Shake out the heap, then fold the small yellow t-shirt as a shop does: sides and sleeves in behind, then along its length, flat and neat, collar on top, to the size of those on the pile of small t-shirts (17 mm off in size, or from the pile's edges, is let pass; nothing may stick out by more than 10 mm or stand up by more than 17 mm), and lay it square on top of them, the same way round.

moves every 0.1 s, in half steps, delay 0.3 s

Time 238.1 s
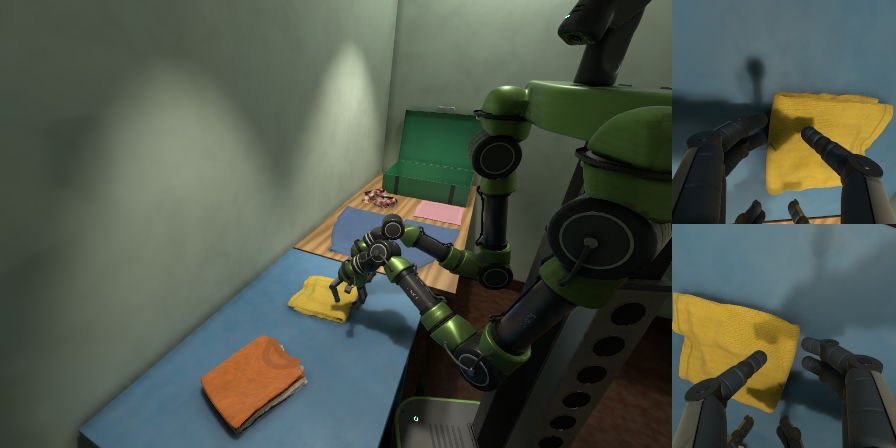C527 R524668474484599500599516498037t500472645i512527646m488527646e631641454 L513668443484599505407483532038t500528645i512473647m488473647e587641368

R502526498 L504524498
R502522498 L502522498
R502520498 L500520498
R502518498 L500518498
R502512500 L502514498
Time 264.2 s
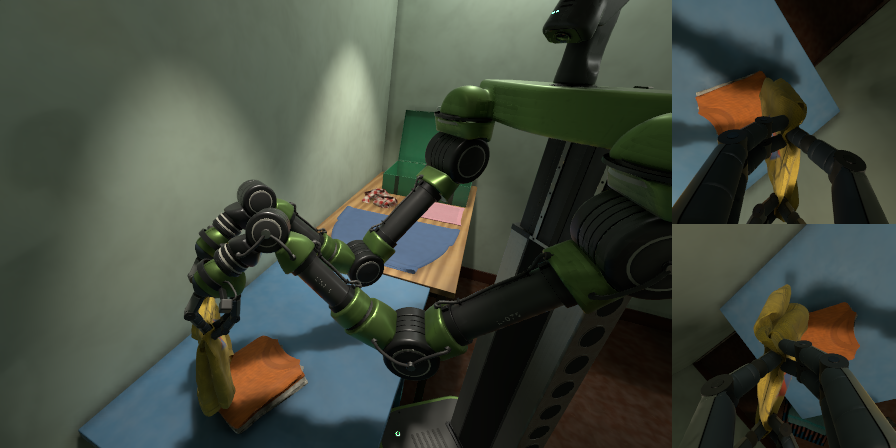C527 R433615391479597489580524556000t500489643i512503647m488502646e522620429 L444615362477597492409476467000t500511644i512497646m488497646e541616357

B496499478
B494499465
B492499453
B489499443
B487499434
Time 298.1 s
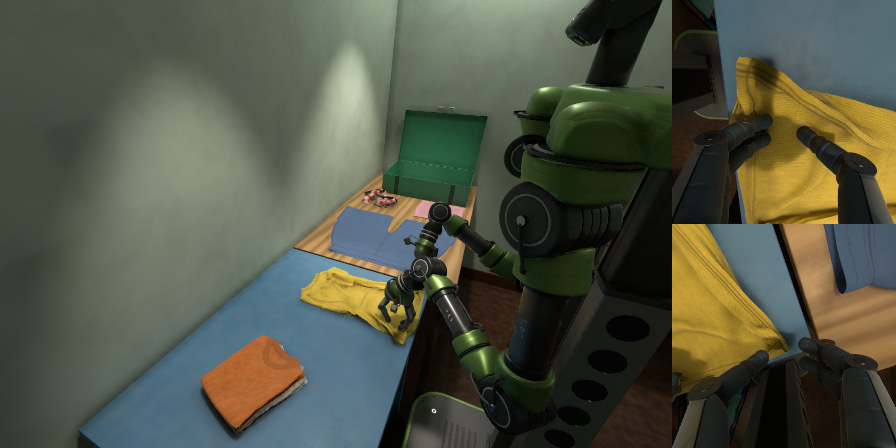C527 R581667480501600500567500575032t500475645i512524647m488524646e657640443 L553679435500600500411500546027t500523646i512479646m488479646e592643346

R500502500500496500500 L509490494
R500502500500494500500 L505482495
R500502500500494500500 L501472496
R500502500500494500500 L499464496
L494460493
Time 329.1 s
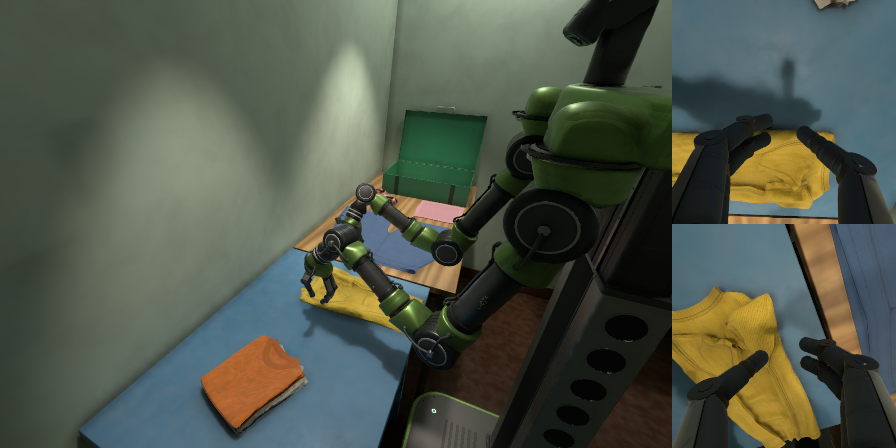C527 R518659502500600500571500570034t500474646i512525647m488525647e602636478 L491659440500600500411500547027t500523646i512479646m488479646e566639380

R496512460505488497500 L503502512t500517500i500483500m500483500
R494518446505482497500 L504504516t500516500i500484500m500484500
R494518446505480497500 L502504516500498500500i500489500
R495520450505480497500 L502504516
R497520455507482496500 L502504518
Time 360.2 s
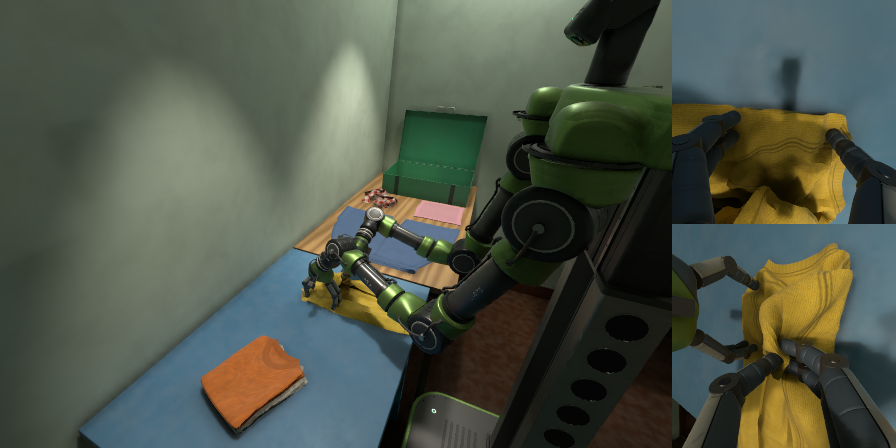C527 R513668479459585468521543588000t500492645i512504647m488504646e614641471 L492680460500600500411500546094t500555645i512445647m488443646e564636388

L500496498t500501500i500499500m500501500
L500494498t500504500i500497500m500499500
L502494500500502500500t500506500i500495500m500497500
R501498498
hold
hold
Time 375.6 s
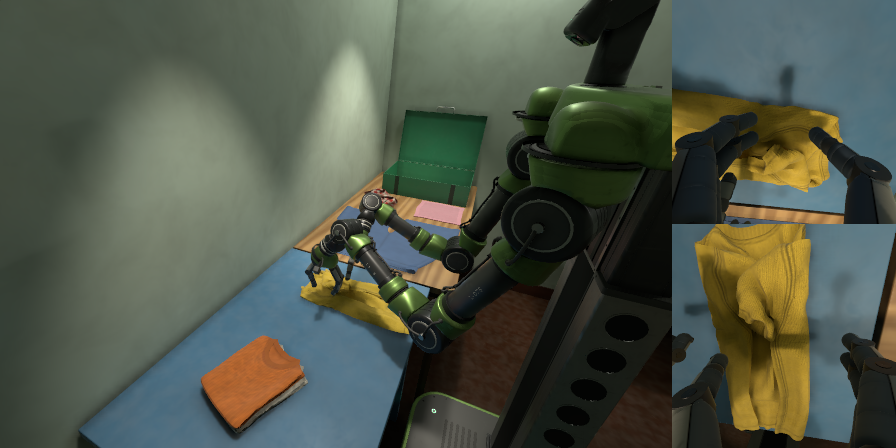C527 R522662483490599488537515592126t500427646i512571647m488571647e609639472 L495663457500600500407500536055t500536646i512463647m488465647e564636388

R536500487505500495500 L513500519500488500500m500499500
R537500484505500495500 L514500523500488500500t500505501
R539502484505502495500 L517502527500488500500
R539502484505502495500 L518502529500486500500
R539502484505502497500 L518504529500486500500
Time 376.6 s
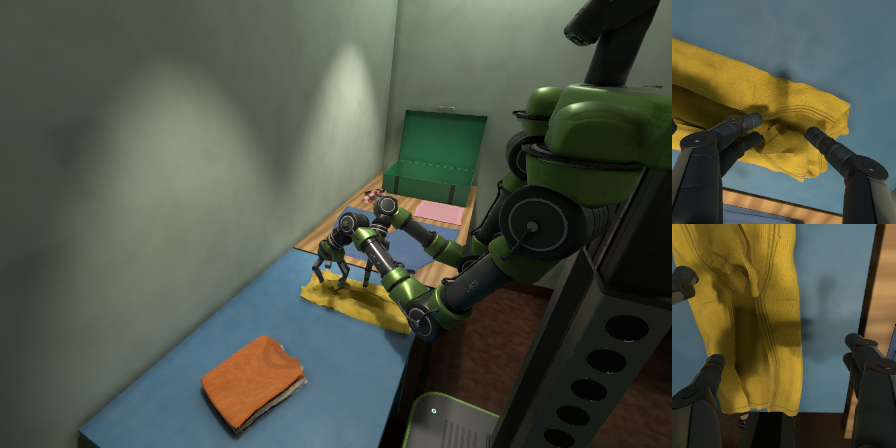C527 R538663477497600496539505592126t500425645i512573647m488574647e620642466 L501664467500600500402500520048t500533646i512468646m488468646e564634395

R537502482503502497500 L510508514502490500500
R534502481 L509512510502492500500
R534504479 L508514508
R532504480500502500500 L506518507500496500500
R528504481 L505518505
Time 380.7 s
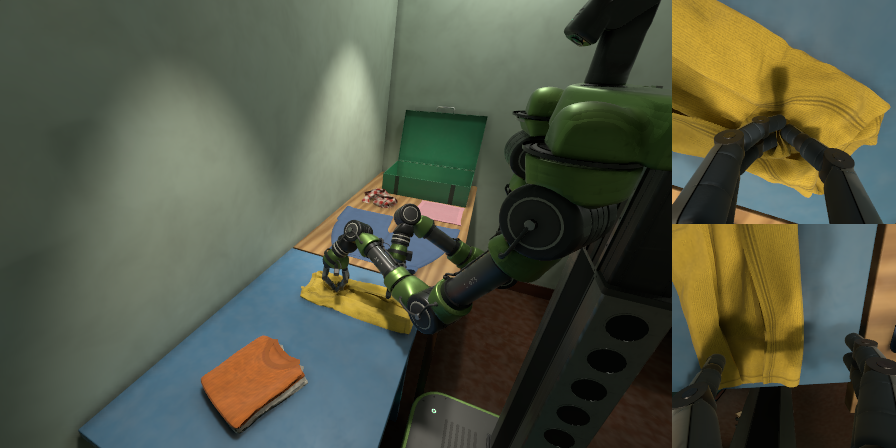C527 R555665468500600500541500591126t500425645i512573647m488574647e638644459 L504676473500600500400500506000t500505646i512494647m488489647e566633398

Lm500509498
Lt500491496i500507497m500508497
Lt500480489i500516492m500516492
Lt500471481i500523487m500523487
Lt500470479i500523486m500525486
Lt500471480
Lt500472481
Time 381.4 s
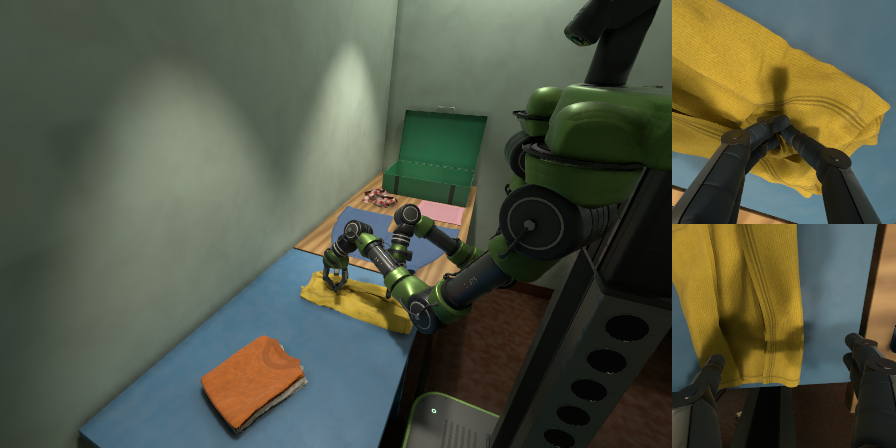C527 R555665468500600500541500591126t500425645i512573647m488574647e638644459 L504676473500600500400500506000t500504647i512498647m488491648e566633398

L501498498
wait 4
L501498498
L501494498497502503500
L499488496495502503500
L499484496493504504500
L499484494492502502500
L499488494492504502500
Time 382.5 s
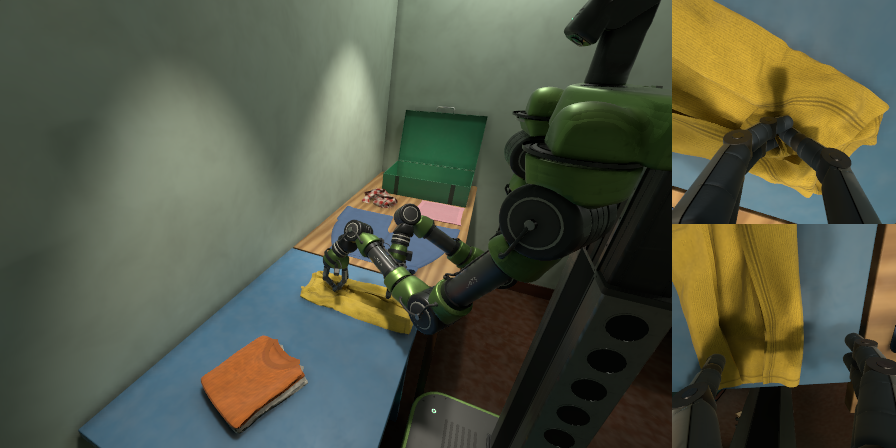C527 R555665468500600500541500591126t500425645i512573647m488574647e638644459 L504676473500600500400500507000t500502646i512501646m488491648e566633398

L499490494495504503500
L497494495493504504500
L498496492493506504500
L496498493490506502500
L498500492492508502500
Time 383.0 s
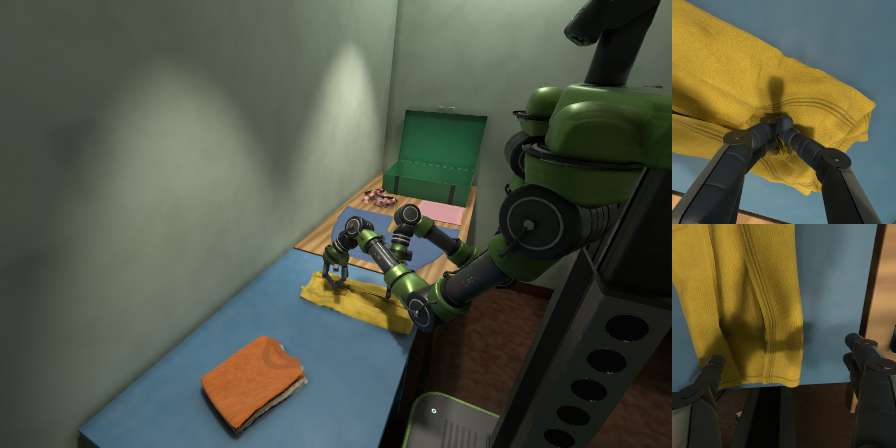C527 R555665468500600500541500591126t500425645i512573647m488574647e638644459 L504673472497600494401497510000t500502645i512501646m488491648e565632400

L496500493492506502500
L496500491493506504500
L496498491491506504500
L495498489491508504500
L495498489490508502500
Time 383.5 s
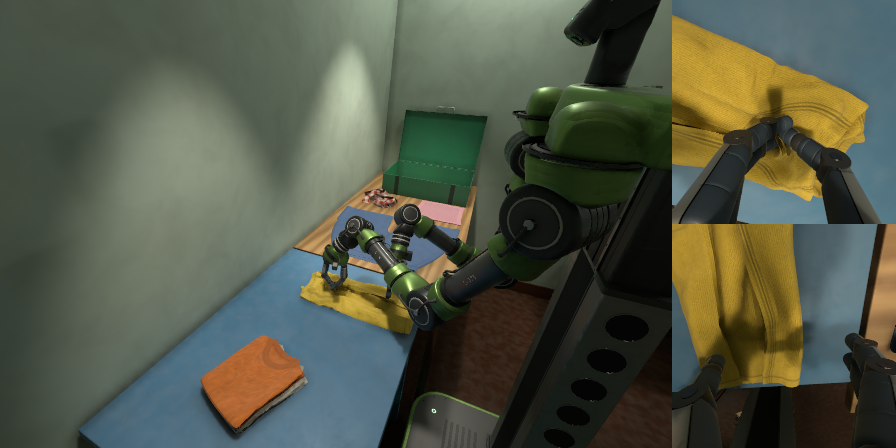C527 R555665468500600500541500591126t500425645i512573647m488574647e638644459 L503673471494599488401496515000t500502645i512501646m488491648e565631400

L495500489492506502500
hold
hold
hold
L501498498
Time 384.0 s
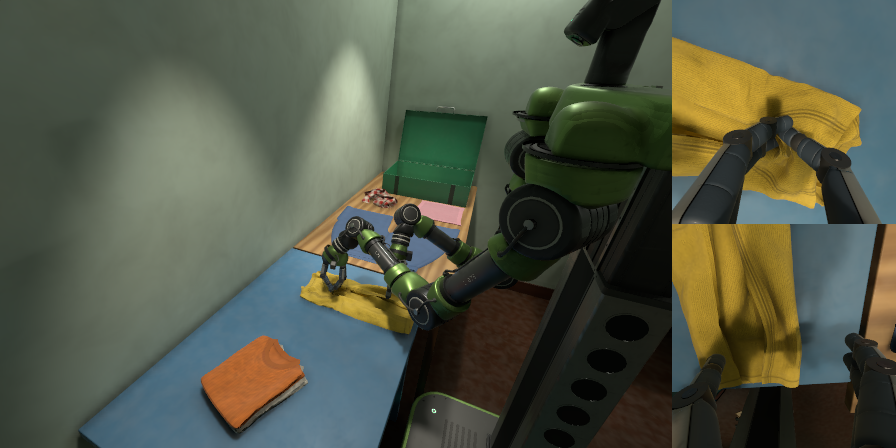C527 R555665468500600500541500591126t500425645i512573647m488574647e638644459 L501673468491598481402495520000t500502645i512501646m488491648e565631401

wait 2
L501502498502502500500
L501506498504502499500
L501510498506500499500
L501510498507500496500
L500510500507500496500
L500510500507500496500
L502506500506500499500
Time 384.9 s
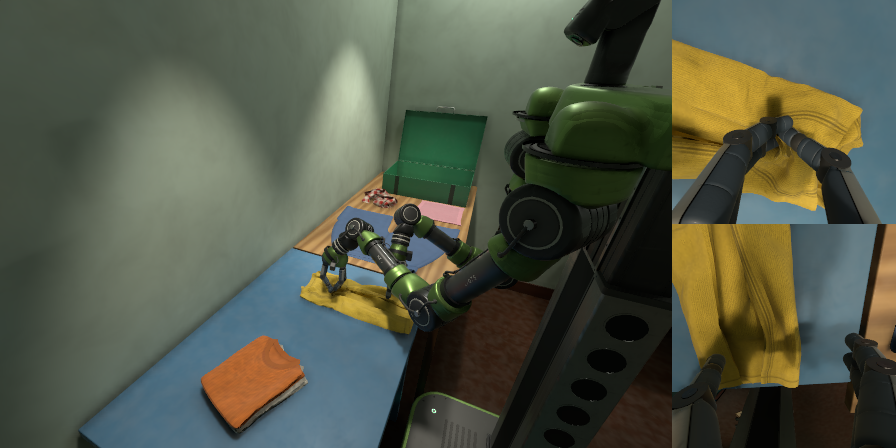C527 R555665468500600500541500591126t500425645i512573647m488574647e638644459 L501674468492598483402495521000t500502645i512501646m488491648e566632400

L501502498
hold
hold
hold
L502500500t500477485i500516490m500521489
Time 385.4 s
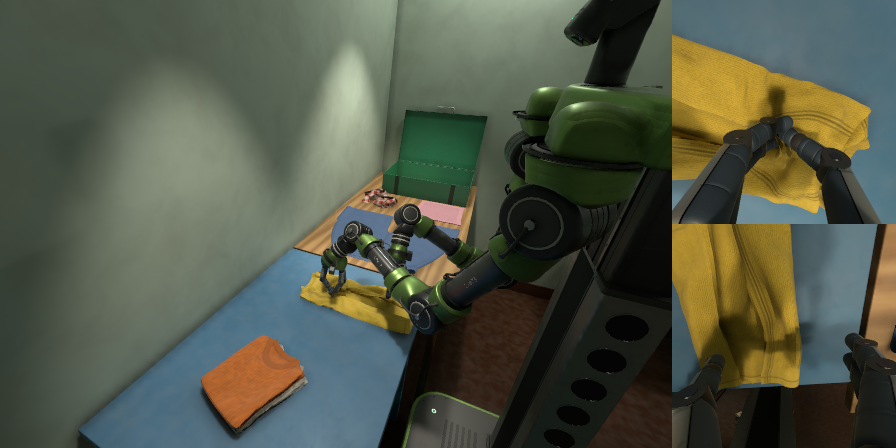C527 R555665468500600500541500591126t500425645i512573647m488574647e638644459 L501676468494599487402496520000t500502645i512501646m488491648e566633398

Lt500499495i500496498m500502496
L502500500502500500500t500519500i500479501m500482499
L501500498t500532501i500466501m500478500
L501500498t500532501m500472500
Lt500519500m500484500
L502500500501500498500t500507500m500493500
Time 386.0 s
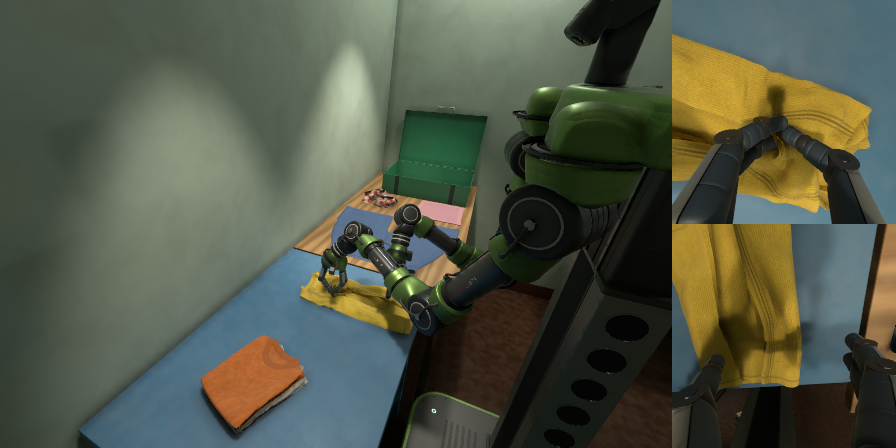C527 R555665468500600500541500591126t500425645i512573647m488574647e638644459 L501676469494599488402496521008t500512644i512490646m488484646e566633398

hold
Lm500501500
L503498497502500500500
hold
hold
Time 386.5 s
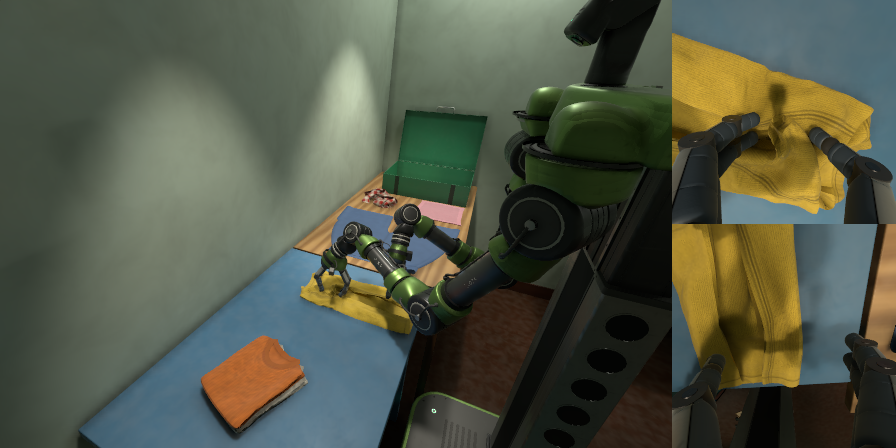C527 R555665468500600500541500591126t500425645i512573647m488574647e638644459 L501676469495599489402497520055t500537646i512466647m488464647e566633398

L501500498502500500500
hold
hold
L501498498502500500500
L501492498504502499500
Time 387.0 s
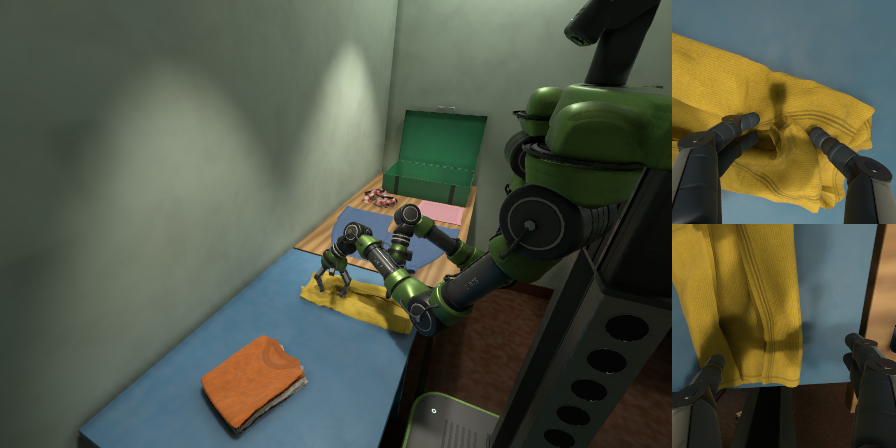C527 R555665468500600500541500591126t500425645i512573647m488574647e638644459 L502676468495599490402497520055t500537646i512465647m488465647e566633397

L501486496504504499500
L500478494503506497500
L499474490505508497500
L497470488505508497500
L497472486505508497500
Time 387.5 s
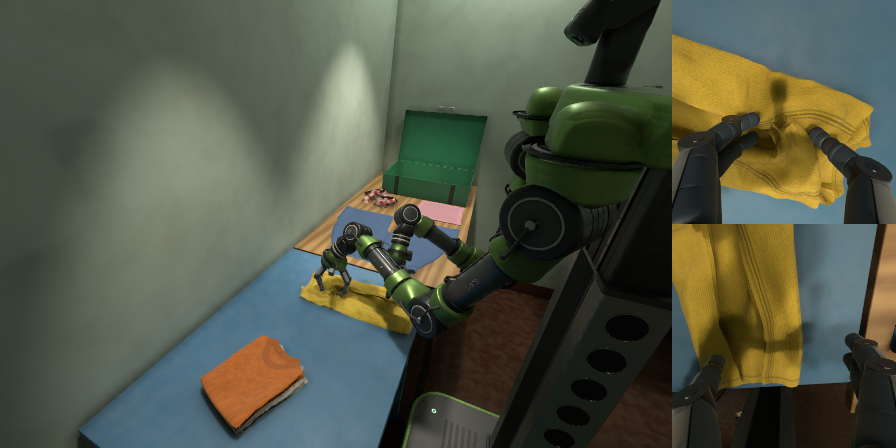C527 R555665468500600500541500591126t500425645i512573647m488574647e638644459 L502675468496600492402498522055t500537646i512465647m488465647e566634396

L497474486504510499500
L496478484504510499500
L495480479502510500500
L494482475501510498500
L491482471501512498500
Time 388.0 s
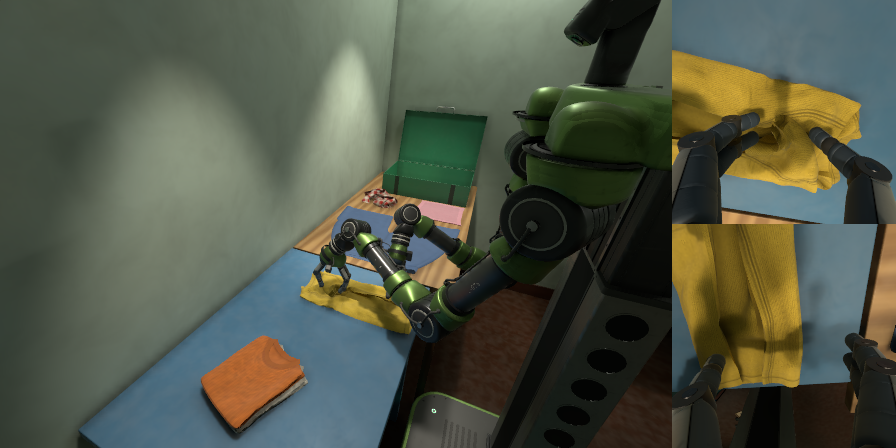C527 R555665468500600500541500591126t500425645i512573647m488574647e638644459 L501669466498600496404499528055t500537646i512465647m488465647e566634394

L490482468503512497500
L488484462504512499500
L487484458502512500500
L486486454502510500500
L486486452501510498500
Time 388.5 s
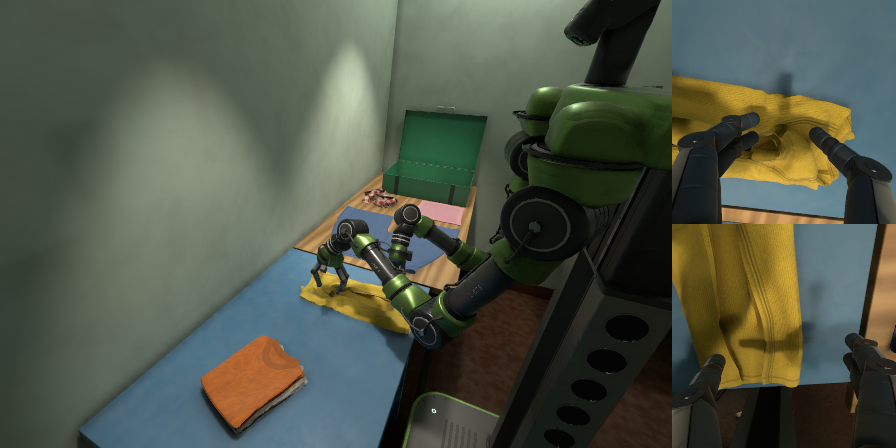C527 R555665468500600500541500591126t500425645i512573647m488574647e638644459 L499666460499600498407500536055t500537646i512465647m488465647e566636390

L485488448501510498500
L483490451502512500500
L489494464502508500500
L495496481
hold
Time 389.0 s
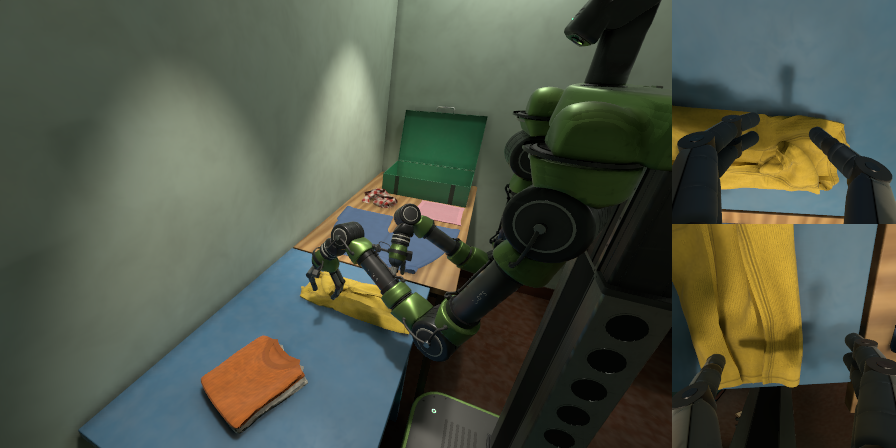C527 R555665468500600500541500591126t500425645i512573647m488574647e638644459 L495663450500600499410500544055t500537646i512465647m488465647e566638384

hold
hold
L508500515500496500500t500491500i500509500m500508500
L511500528500494500500t500488500i500512500m500512500
L516498539500492500500t500488500i500513500m500512500
L517498541500492500500t500488500i500511500m500512500
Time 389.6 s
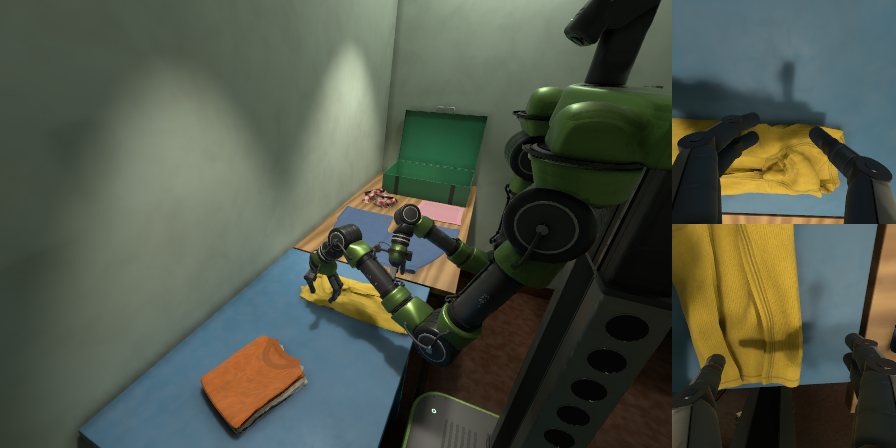C527 R555665468500600500541500591126t500425645i512573647m488574647e638644459 L494662447500600500411500546055t500537646i512465647m488465647e566639382

L516500539500490500500t500493498i500506499m500505499
L514500538500490500500t500497500i500503500m500503500
L513500536500490500500t500494498i500505498m500505498
L513500536500492500500t500485495i500512496m500512497
L513500534500492502500t500498499i500503499m500502499
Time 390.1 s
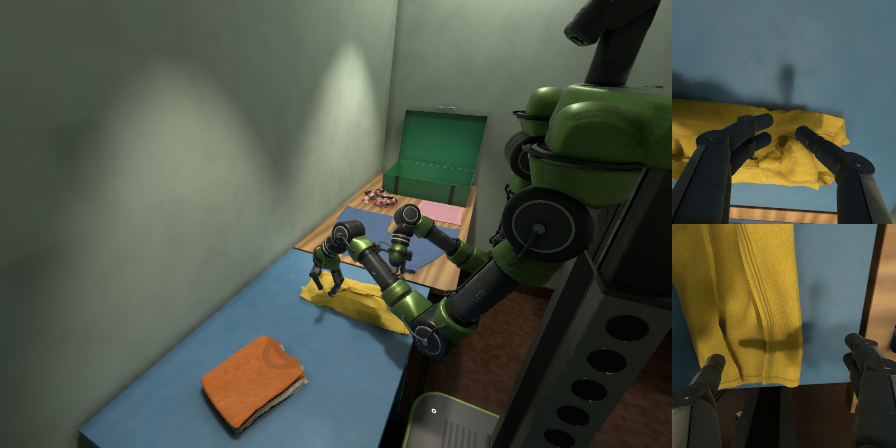C527 R555665468500600500541500591126t500425645i512573647m488574647e638644459 L497662455500600500409500541023t500520645i512481647m488480647e566637386

L513500534500492502500t500493497i500507498m500506498
L512504532500492500500t500508503i500494502m500496502
L512506532500492500500m500496502
L512512532500492500500i500494502
L512518530500492500500
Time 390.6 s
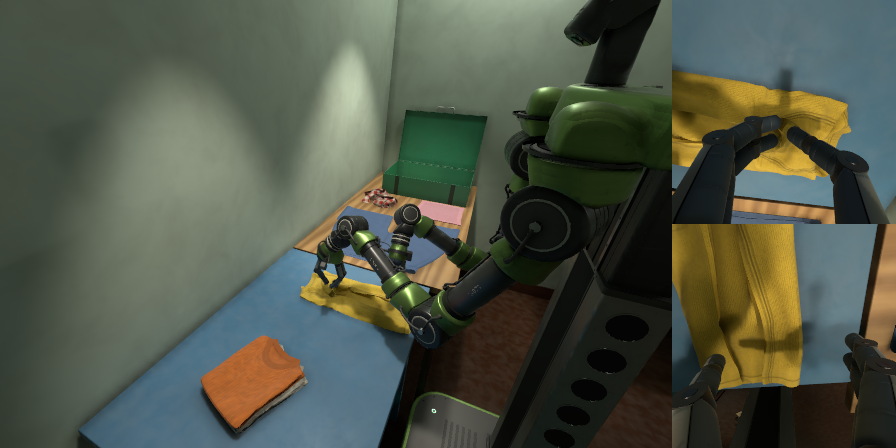C527 R555665468500600500541500591126t500425645i512573647m488574647e638644459 L499663463500600500406500535007t500512642i512488644m488487644e565635391

L511520526502492500500
L509520518500492500500
L507522511
L503522505
L502524500
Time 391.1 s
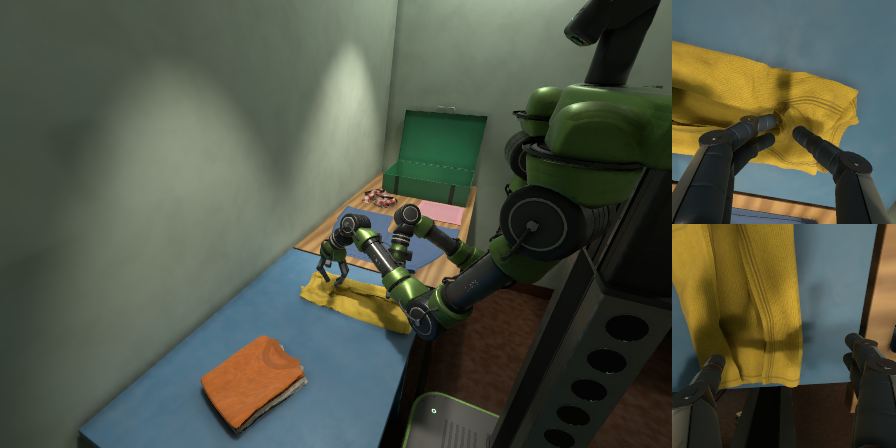C527 R555665468500600500541500591126t500425645i512573647m488574647e638644459 L502666469500600499404500530018t500518645i512483646m488483646e565634396

L501524498
L501524498
L501522498
L502520500
L502518500
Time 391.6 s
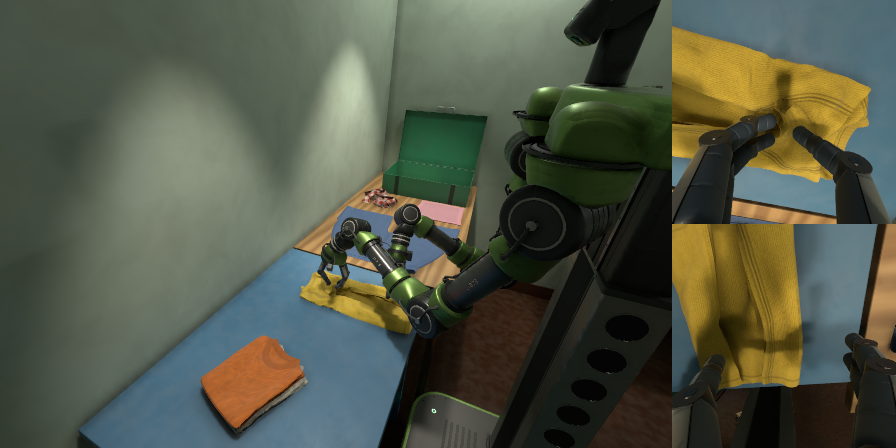C527 R555665468500600500541500591126t500425645i512573647m488574647e638644459 L503671471500600499404500527018t500518645i512483646m488483646e565633396

L502516500
L500514498
L500512498
L501510498
L501508498
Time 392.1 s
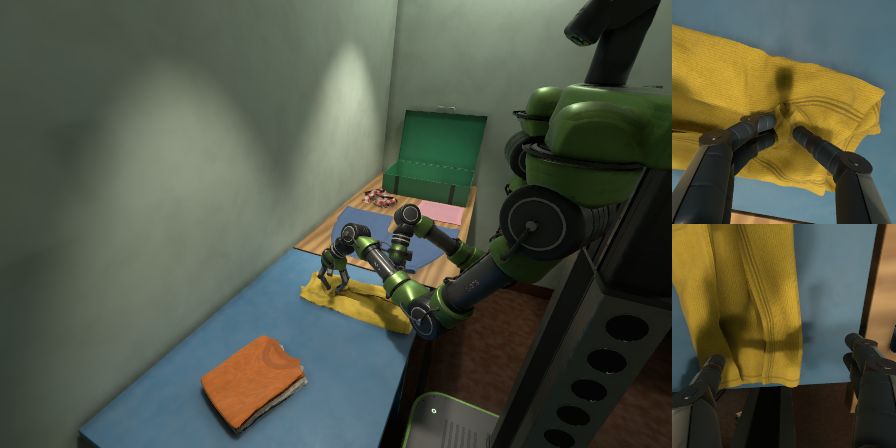C527 R555665468500600500541500591126t500425645i512573647m488574647e638644459 L503676471500600499404500527018t500518645i512483646m488483646e566634395

hold
hold
L502498500
hold
hold
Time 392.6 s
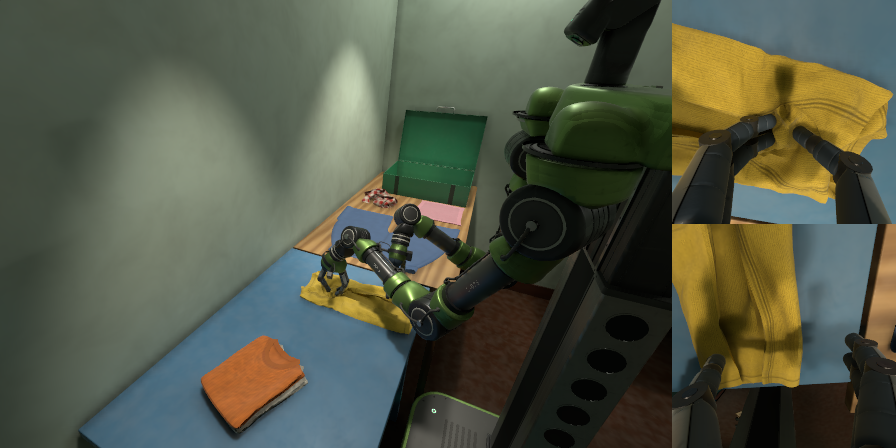C527 R555665468500600500541500591126t500425645i512573647m488574647e638644459 L503678471500600499404500527018t500518645i512483646m488483646e566634395

hold
Lt500509500i500491500m500489500
Lt500518500i500482500m500478500
Lt500524500i500475500m500471499
Lt500519500m500480500
Lt500512500i500488500m500487500
Lt500506500
Lt500504500m500499500
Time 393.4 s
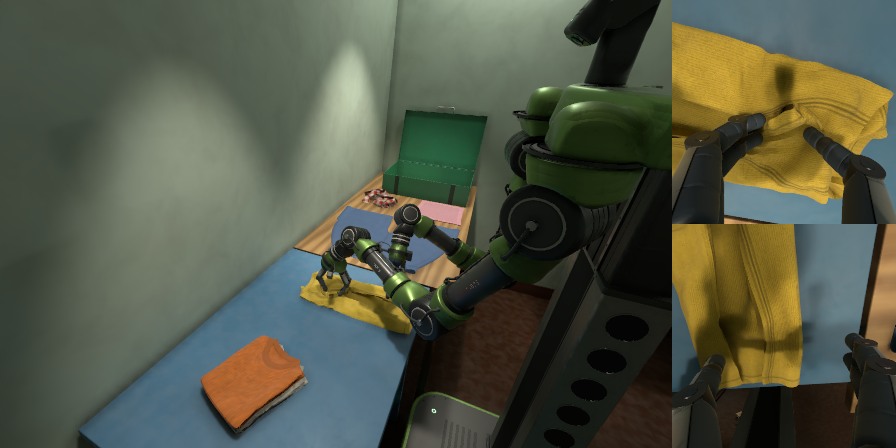C527 R555665468500600500541500591126t500425645i512573647m488574647e638644459 L503678472500600499404500527051t500534645i512468647m488465647e566634395

Lm500502500
hold
Lm500502500
L501498496502500501500
Lt500499500
hold
L500500498
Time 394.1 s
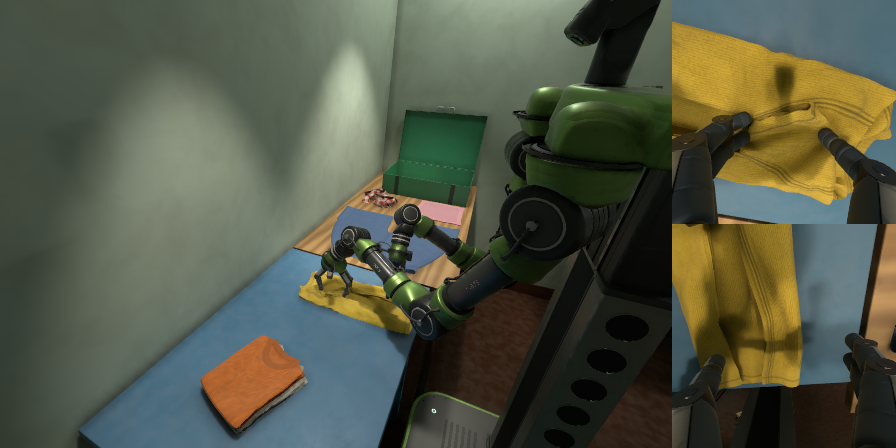C527 R555665468500600500541500591126t500425645i512573647m488574647e638644459 L503678472500600499404500527074t500547645i512456647m488455647e566634395

Lt500499500
hold
L501498498
hold
hold
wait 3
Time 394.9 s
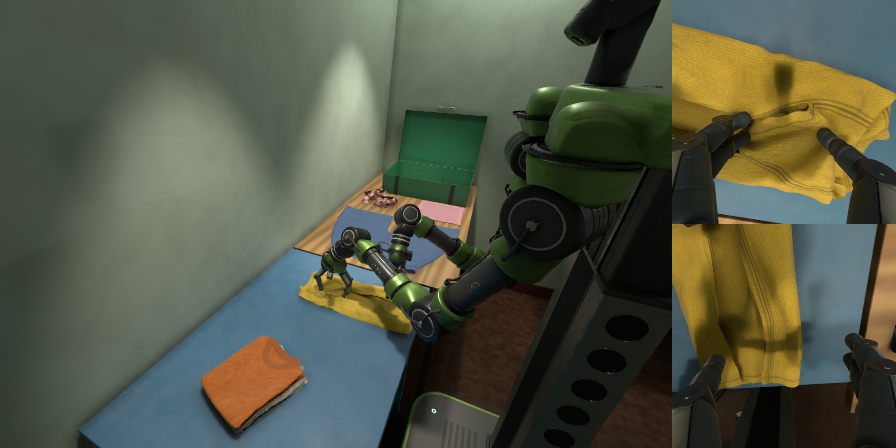C527 R555665468500600500541500591126t500425645i512573647m488574647e638644459 L502678471500600500404500527072t500545645i512456647m488456646e566634394

hold
L501498496
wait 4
L500490498
R500498498500502500500 L500480498500502500500
R499498496 L500472498
R499500494 L501472496
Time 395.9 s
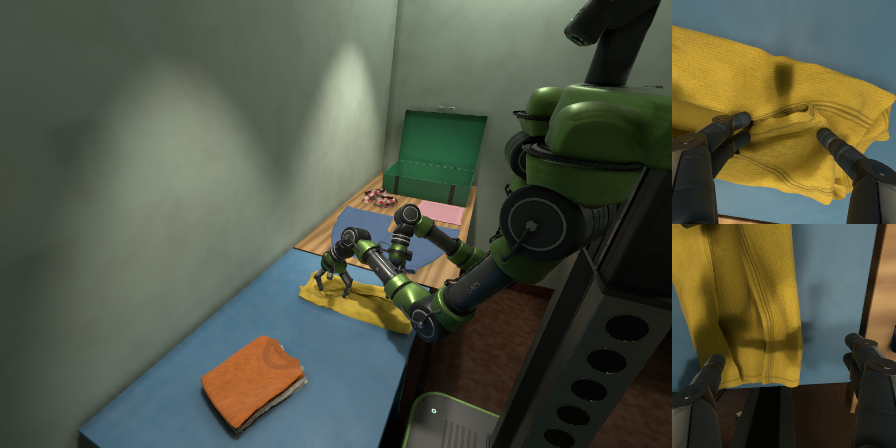C527 R555665468500600500541500591126t500425645i512573647m488574647e638644459 L502678471500600500404500527072t500545645i512456647m488456646e566635394

R498500492 L501474496500502498500
R498500492 L499474494
R498500490 L499474490500504500500
R497500488 L498472482500506500500
R496502484 L497472470500508500500
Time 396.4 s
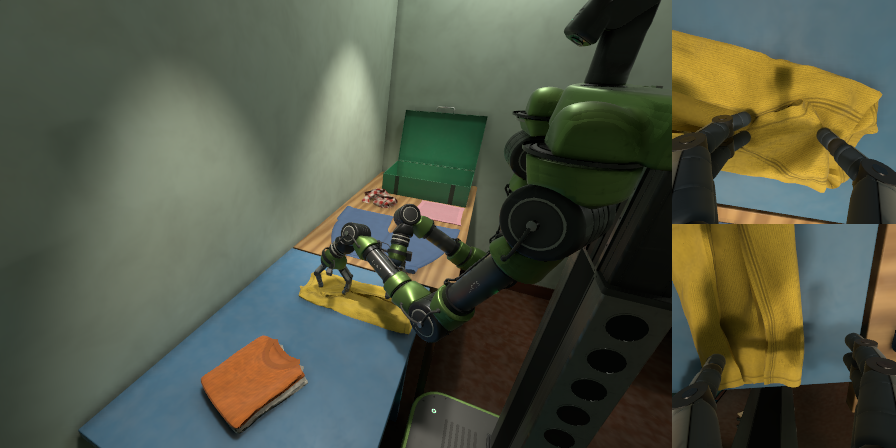C527 R555665467500600500542500591126t500425645i512573647m488574647e638644459 L502674470500600500404500528072t500545645i512456647m488456646e566634394

R496502483500502500500 L496472458500506500500
R495502479 L495474448500506500500
R494502477 L495472441500506500500
R494502477 L494476436500508500500
R494504477 L495476433500508500500
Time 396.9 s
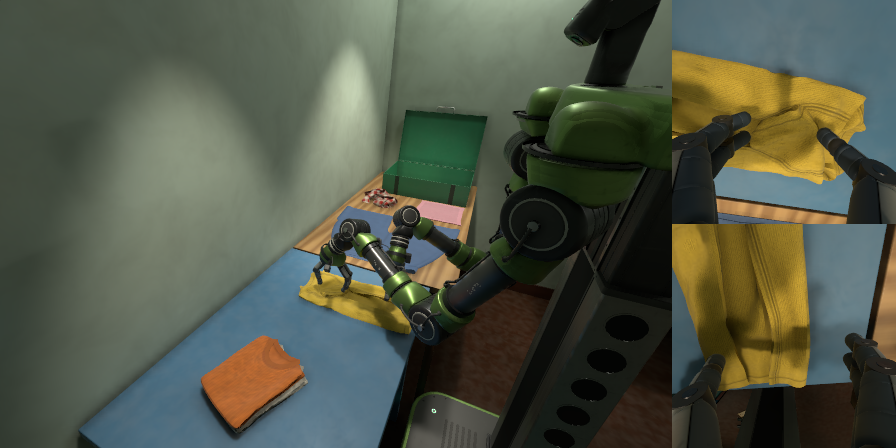C527 R554666465500600500542500591126t500425645i512573647m488574647e638644459 L501668466500600500405500532072t500545645i512456647m488456646e566635392

R495504479500502500500 L495480433500508500500
R493504479 L498482436500506500500
R493506481 L504488435
R495508481 L509490432500502500500
R495510481 L517490430500502500500
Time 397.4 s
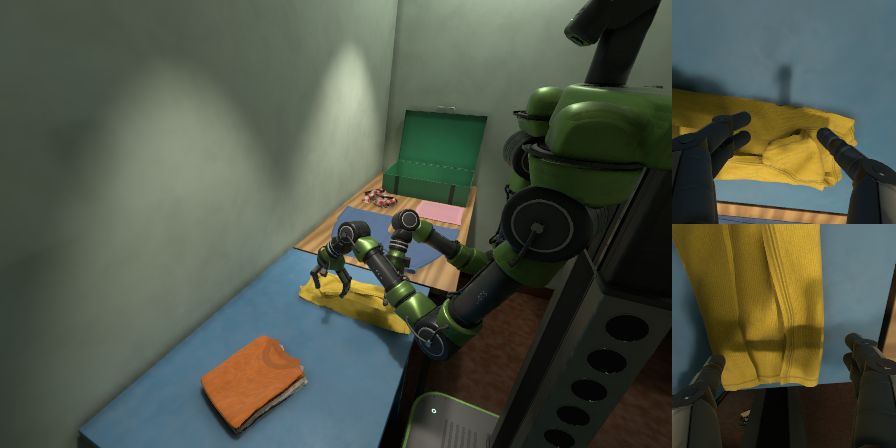C527 R552667460501600500543500590126t500425645i512573647m488574647e638644459 L500662452500600500407500537072t500545645i512456647m488456646e568638384

R495512481 L523492426
R496514483 L528492425
R496514484 L531494426
R499514488 L529494437498502500500
R499514490 L528496448
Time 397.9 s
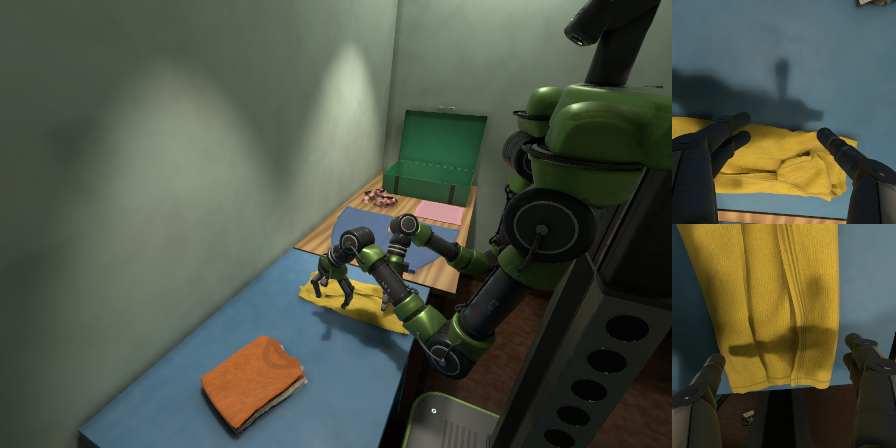C527 R551669456501600500543500590126t500425645i512573647m488574647e638644460 L502660437500600501408500539072t500545645i512456647m488456646e573641375

R499516494 L525498459
R500516498 L522498465
R500516500 L519500470500500498500
R502514500 L518500475
R502516500 L517500479
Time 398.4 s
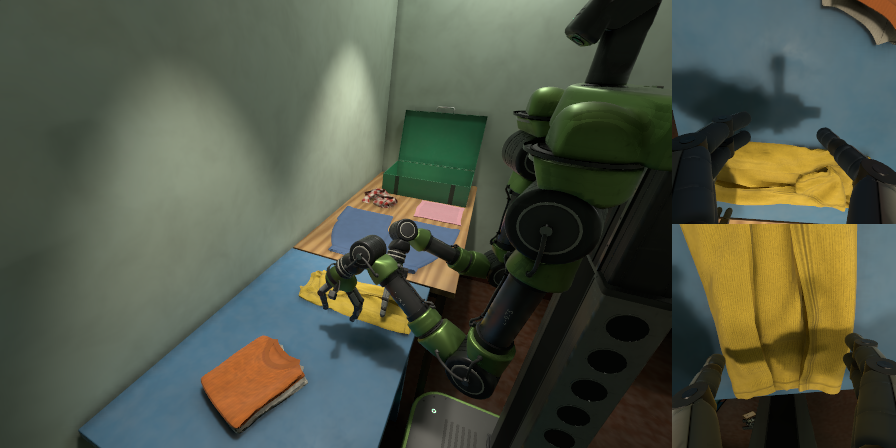C527 R550672453501600500543500590126t500425645i512573647m488574647e638644460 L508659424500600500408500540072t500545645i512456647m488456646e582643366

R502516500 L516498482
R502516500 L515498486
R502514500 L512500489
R502510500 L509500494
hold
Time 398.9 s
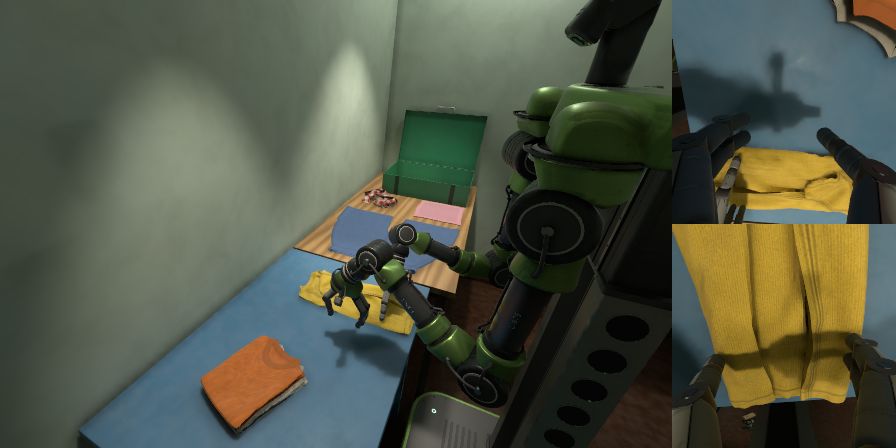C527 R550676453501600500543500590126t500425645i512573647m488574647e640644459 L512659418500600500408500540072t500545645i512456647m488456646e586644362

hold
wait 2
R502500500t500505500i500496500m500496500
R501502498500500502500t500513500i500488500m500488500
Ri500488500m500488500
R501502498t500508500i500493500
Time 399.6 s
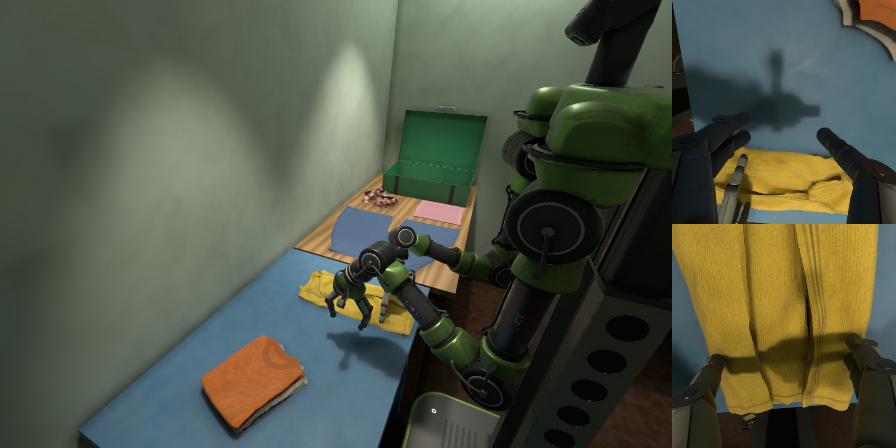C527 R550678453501600500543500590126t500425645i512573647m488574647e640644459 L513659417501600500408500540072t500545645i512456647m488456646e587644361

Rt500512502i500491502m500492502
Rt500525502i500481502m500482502
R500500498t500533499i500474501m500475501
Rt500526497i500479499m500479499
Rt500519494i500481496m500481496
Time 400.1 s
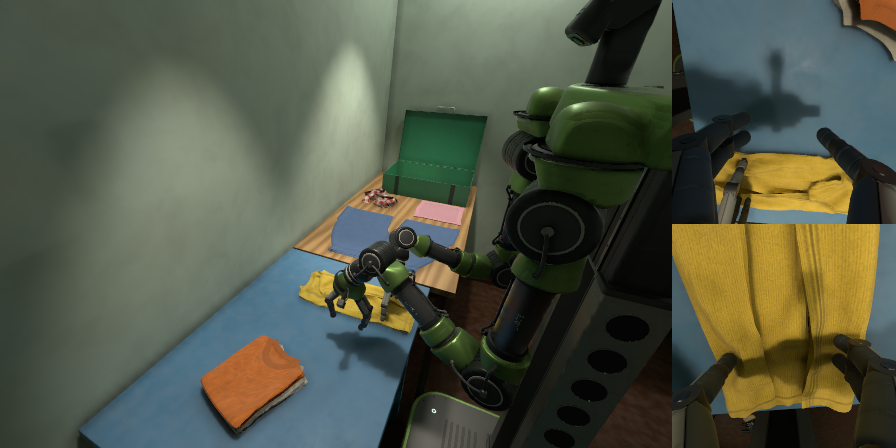C527 R550679453500600500543500590103t500440646i512560647m488560647e641644459 L513659417501600500408500540072t500545645i512456647m488456646e587644361

R501500498t500514496i500482496m500482496
Rt500507499i500488498m500488498
Rt500502501i500494500
hold
Rt500499501m500499501
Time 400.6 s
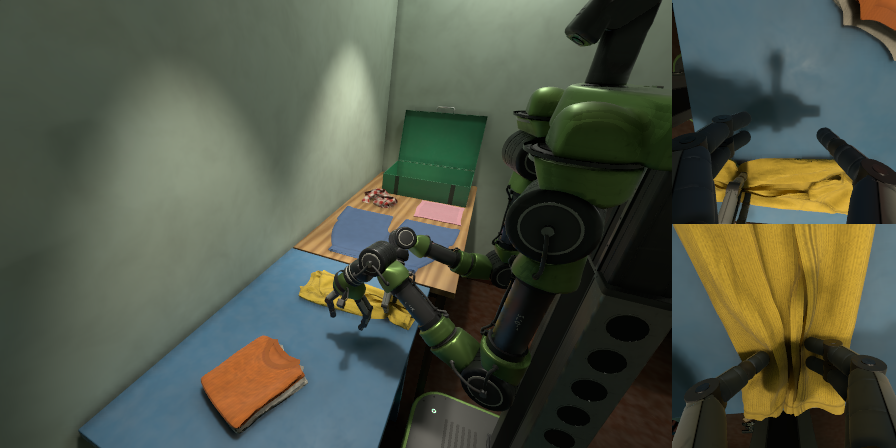C527 R550679453500600500543500590033t500477643i512528646m488528646e641644459 L513659417501600500408500540072t500545645i512456647m488456646e587644361

Rt500499501
Rt500498501m500500501
Ri500500501
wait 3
Rt500497502i500503501m500503501
Rt500482504i500518503m500518503
Rt500465502i500535502m500535502
Rt500462499i500538499m500537499
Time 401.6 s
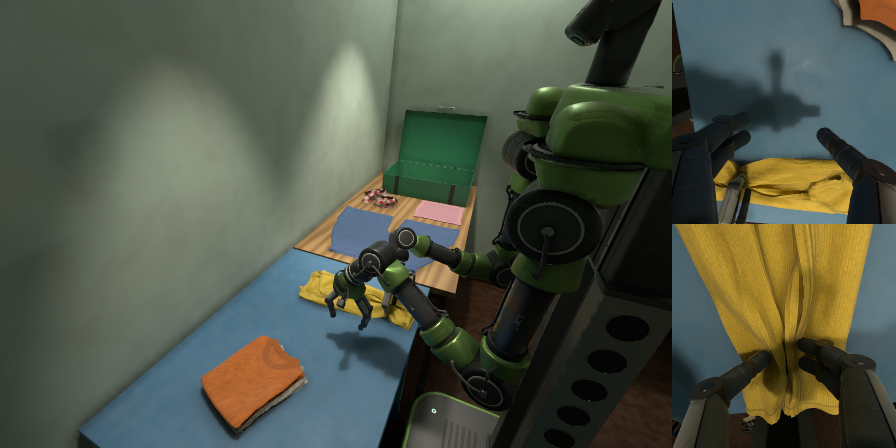C527 R550679453500600500543500590029t500477645i512523647m488523646e641644459 L513659417501600500408500540072t500545645i512456647m488456646e587644361

Rt500473497i500531496m500530496
Ri500519495m500518496
Ri500506498m500506498
Ri500499500
Rt500499500m500498501
